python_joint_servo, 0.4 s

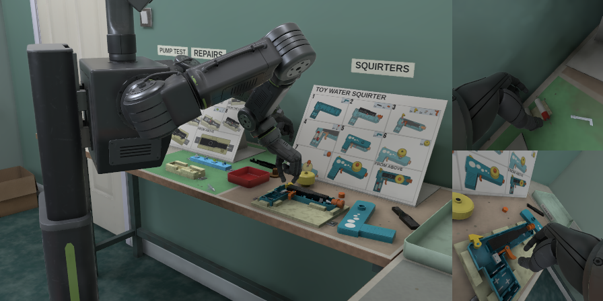R joints 113 6 -130 109 76 -77 144, 475 -46 878, 0 0 -100, 76 -65 0, 6, tips 13 26 104, 13 53 105, 6 36 62, -9 34 55, -18 33 50. L joints 91 42 -116 58 75 -40 49, 692 378 855, 1 0 -100, -95 -31 -1, 38, tips 13 -5 104, 13 -74 105, 5 -37 62, -8 -34 55, -18 -33 50. Torso joints 676. Base. Camera -129 -1103 1323, 35 89 -29, 93 -37 -1
right.servo_j([1.976, 0.100, -2.262, 1.903, 1.329, -1.343, 2.512])
right.gripper.move(0.006)
right.move_thumb(0.013, 0.026, 0.104)
right.move_index(0.013, 0.053, 0.105)
right.move_middle(0.006, 0.036, 0.062)
right.move_ring(-0.009, 0.034, 0.055)
right.move_little(-0.018, 0.033, 0.050)
left.servo_j([1.591, 0.727, -2.021, 1.009, 1.316, -0.699, 0.856])
left.gripper.move(0.038)
left.move_thumb(0.013, -0.005, 0.104)
left.move_index(0.013, -0.074, 0.105)
left.move_middle(0.005, -0.037, 0.062)
left.move_ring(-0.008, -0.034, 0.055)
left.move_little(-0.018, -0.033, 0.050)
torso.move(0.676)
base.move(0.000, 0.000, 0.000)

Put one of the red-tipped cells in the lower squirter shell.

right.servo_j([1.966, 0.096, -2.268, 1.899, 1.320, -1.339, 2.519])
right.move_thumb(0.012, 0.025, 0.104)
right.move_index(0.012, 0.053, 0.105)
right.move_middle(0.006, 0.036, 0.063)
left.servo_j([1.517, 0.692, -2.040, 0.948, 1.303, -0.626, 0.881])
left.move_little(-0.018, -0.033, 0.049)
torso.move(0.681)
